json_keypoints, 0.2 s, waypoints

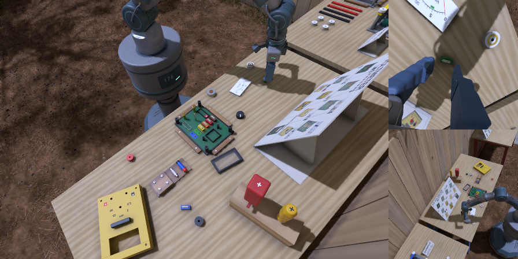R 574 273 42, -3 5 -100, -59 80 6, 41. Base. Camera 969 -352 697, -49 25 -84, 62 78 -13
{"arm": {"points": [577.5, 266.8, 161.3, 592.3, 248.6, 39.8, 556.3, 297.2, 43.3]}, "base": [0.0, 0.0, 0.000]}

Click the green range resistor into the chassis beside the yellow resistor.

{"arm": {"points": [576.9, 265.3, 150.9, 592.0, 247.4, 29.3, 554.7, 295.1, 32.8]}}
